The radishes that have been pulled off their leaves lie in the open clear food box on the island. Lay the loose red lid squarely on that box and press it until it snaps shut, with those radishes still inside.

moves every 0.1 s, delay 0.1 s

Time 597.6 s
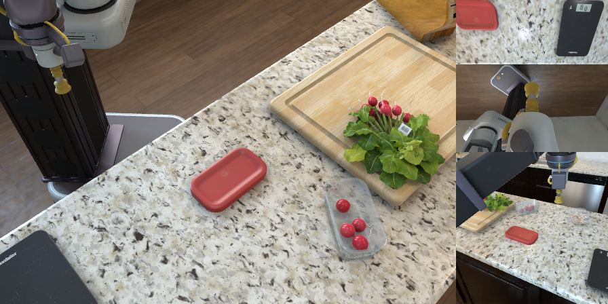C552 R434625374502600491446494416040e428587400

hold
R502500500498500499500
R505500501495500498500
R509501502492500496500
R514501503488500494500
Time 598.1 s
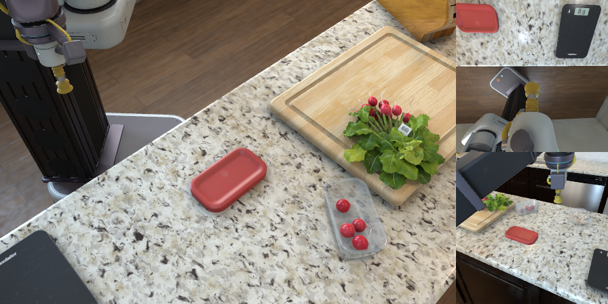C552 R435625374505599485446490417040e428588403

R518503503485500493500
R521504504482500492500
R523506504481500491500
R525508504481500490500
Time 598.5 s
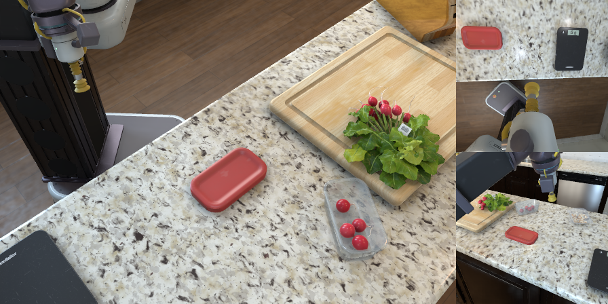C552 R442626375513593467444480419040e429591411

R527511504481500491500
R529513505481500491500
R532517506481500491500
R537522506481500491500
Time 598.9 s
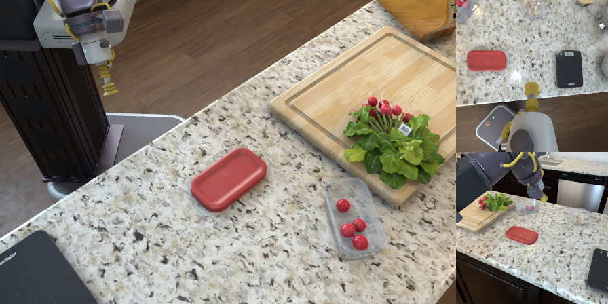C552 R453631377524580445441467426040e433601424

R541529507487499494500
R543533507495500497500
R541534506505500501500
R537534505513500505500
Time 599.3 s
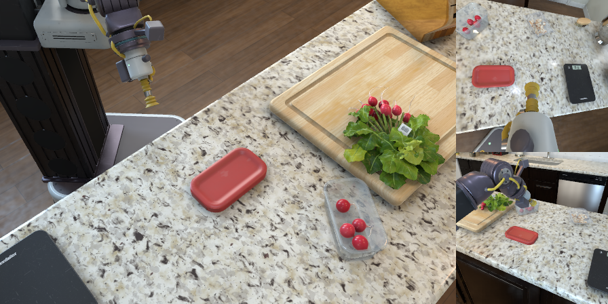C552 R468642380530570435438462431040e442615433

R532532505518500508500
R530531505519500509500
R529531505520500509500
R528532505520500508500
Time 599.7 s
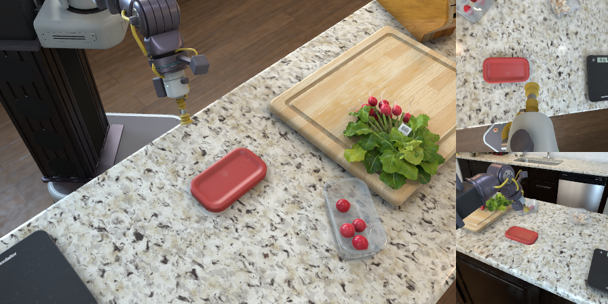C552 R483656383520587455442473423040e461620425

R528534505520500508500
R528535505519500508500
R527536504519500508500
R525535504518500508500
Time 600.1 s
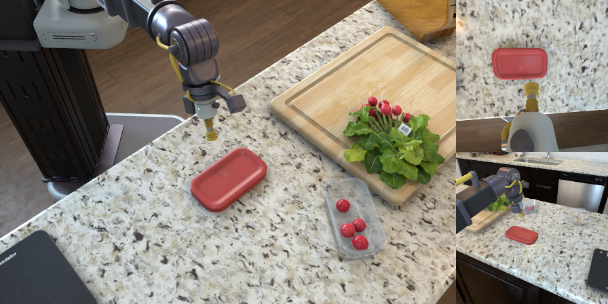C552 R493670385510597479444488418040e475627415

R522531504515500507500
R519526503513500506500
R514519502510500504500
R510514501507500503500
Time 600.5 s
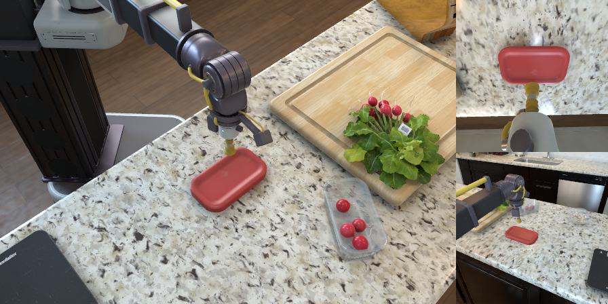C552 R501681386501600497445498417040e486635407

R505508501
R502503501
hold
hold
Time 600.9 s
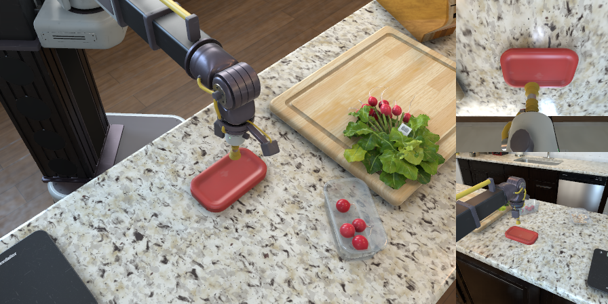C552 R502683386500600500445500417040e488637406

hold
R497507498500500500460
R494515496
R491524495500501500500
R491527494
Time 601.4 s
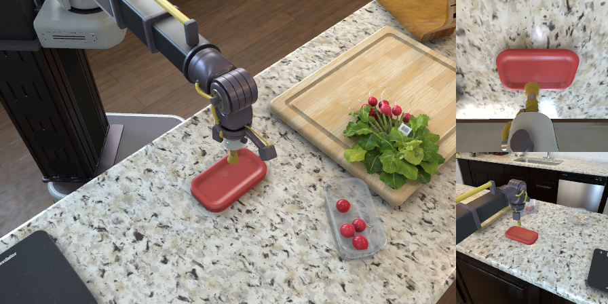C552 R501688385500600500444500417000e486641405

R493527496
R495523497
R498518499
R499513499
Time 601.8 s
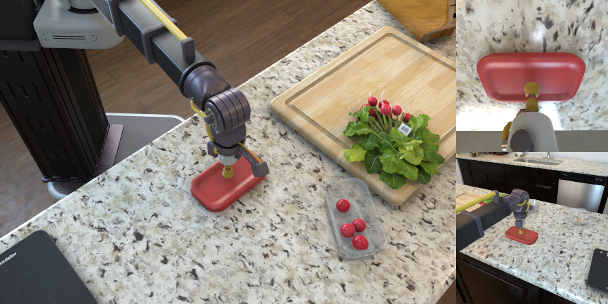C552 R498697384500600500444500417000e485649404

R500508500
R500505500
R500505500
hold
hold
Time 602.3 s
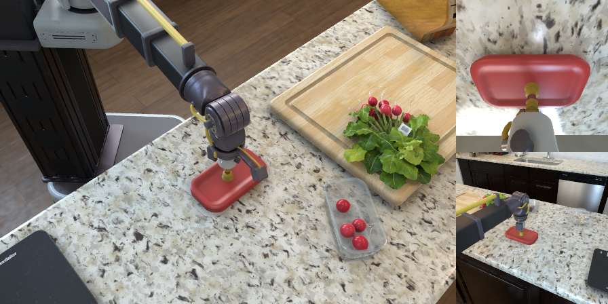C552 R498699384500600500444500417000e485651404

R500499500
R500491500
R500477500
R500464500
R503456498501499500500
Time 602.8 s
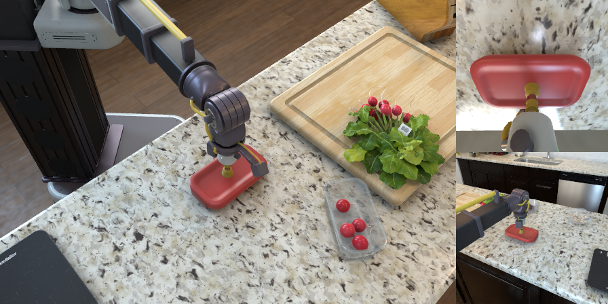C552 R498693384500600500444500417000e485647404

R507453496501497500500
R515456492500493500500
R523463487500489500500
R531473482500484500500
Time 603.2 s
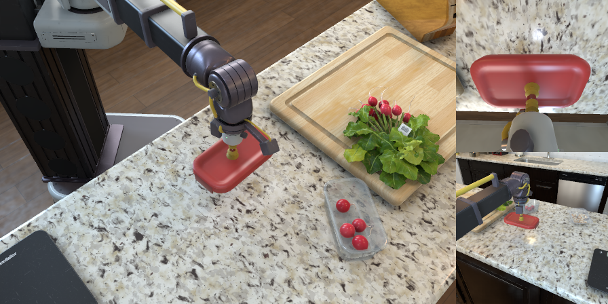C552 R502676382500600500449500414000e487632402

R537482479500481500500
R540490478500480500500
R541496477500480500500
R540499477500480500500
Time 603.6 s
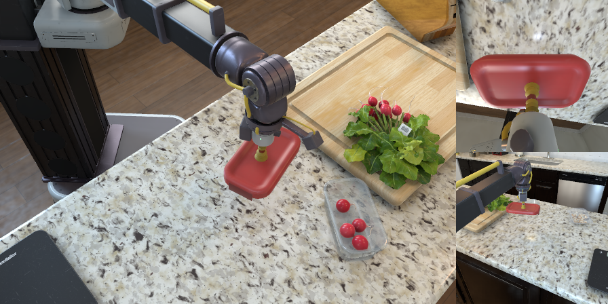C552 R519669372499600500475500403000e504625392

R541500478500479499500
R541500478500479499500
R540501478500480500500
R540502477500480500500
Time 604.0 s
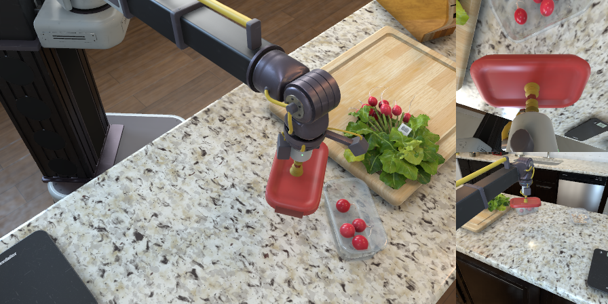C552 R535669364500600500503500400000e519624383

R540503478500480500500
R537503479500481499500
R533503482500483500500
R525503486500488500500
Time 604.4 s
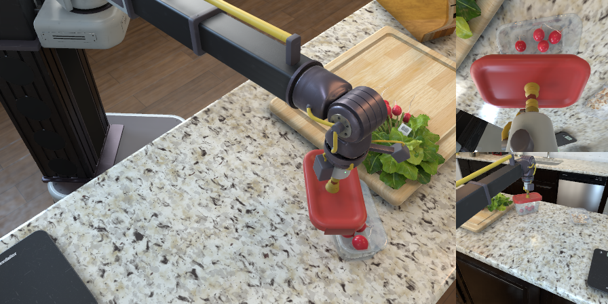C552 R549670356500600500529500404000e533625375

R517503491500492500500
R508502495
R502500499500498500500
R500500500
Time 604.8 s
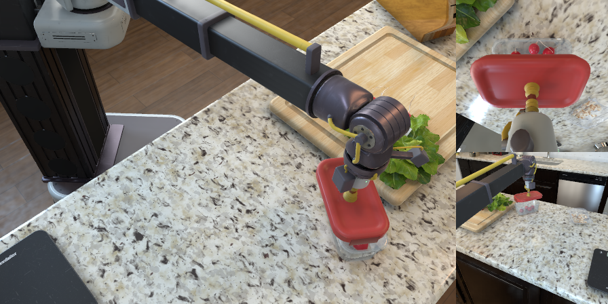C552 R554671354500600500535500406000e537626372

hold
R500500500
R501502500500500498500
R502505500500500494500
R503509499501501490500
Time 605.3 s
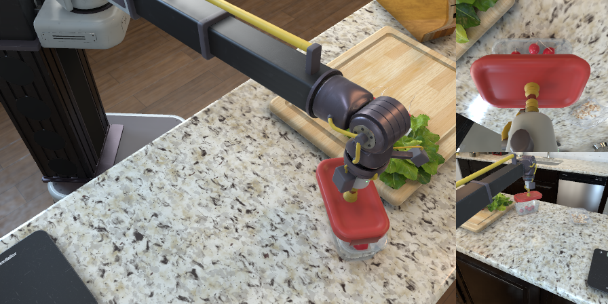C552 R554672354501600500536500407000e537627372

R504513499502501487500
R505515499502501487500
R505517499501500487500
R504516499501500490500
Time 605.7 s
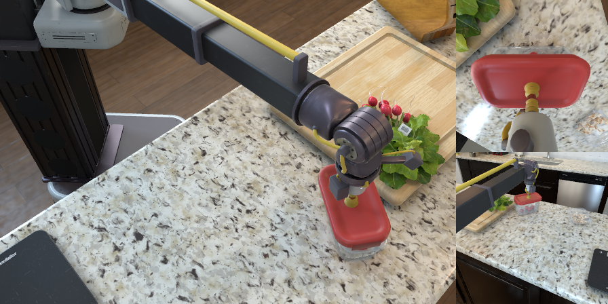C552 R556677353517598503535496406000e531633371

R502514500
R503510500
R504505501
R504503500
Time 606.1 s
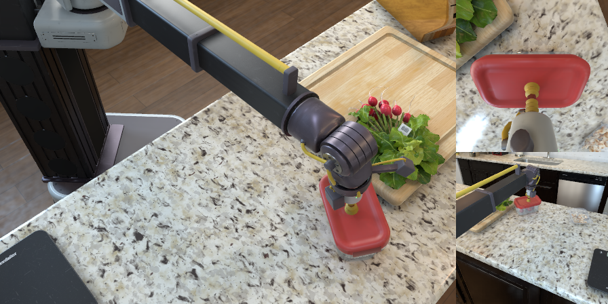C552 R557682353524597503535495406000e530637371

R503501500
R503501500
hold
R503502501499500502500
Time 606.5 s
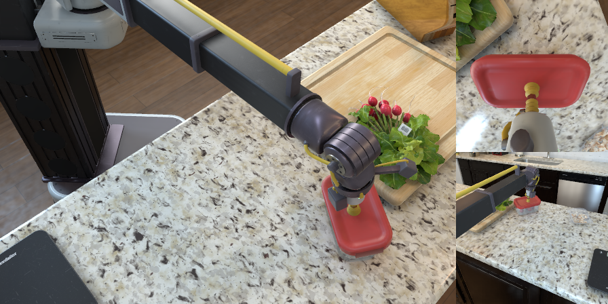C552 R558682353524597503535495406000e531637371

R503503500499500506500
R503504500499500511500
R503505500499500513500
R502506501499500513500
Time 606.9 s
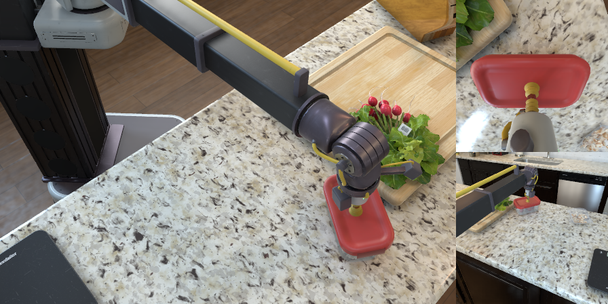C552 R559683353517599502535496406000e535637371

R502507501498500512500
R501506500499500509500
hold
R500502500
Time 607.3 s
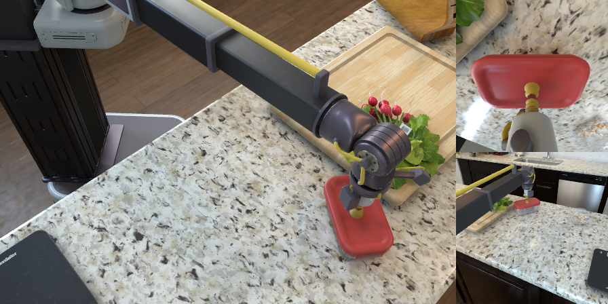C552 R560685354501600500535500406000e543639372

hold
hold
R500507500
R500513500
R500517500
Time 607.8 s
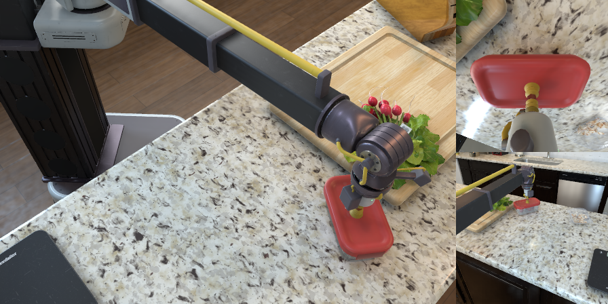C552 R560686354500600500535500406000e543639372

R500520500
R500518500
R500516500
R500517500
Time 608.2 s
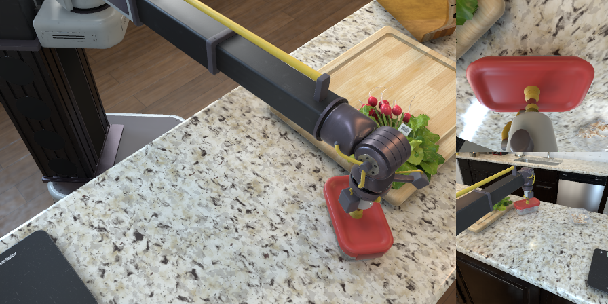C552 R560688354501600500535500406000e543641372

hold
R502502498
hold
hold
R499503501
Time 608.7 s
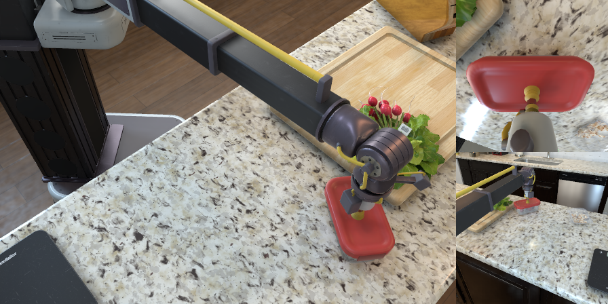C552 R560688353500600500535500406000e543641372

hold
R500501501
R500498501
R500494501
R500492500
R499492500
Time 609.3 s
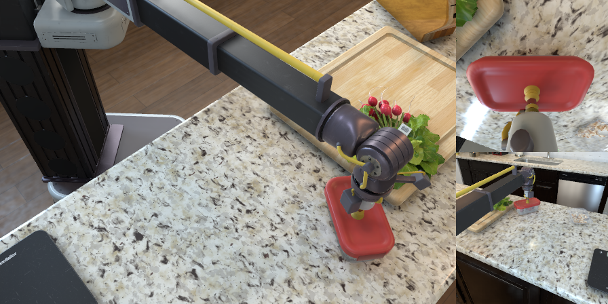C552 R560687353500600500535500406000e543639372

hold
hold
hold
R500503500
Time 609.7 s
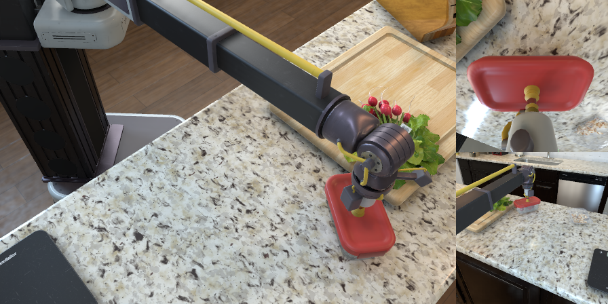C552 R560685353500600500535500406000e543638372

R500507500
R500508500
R500506500
hold
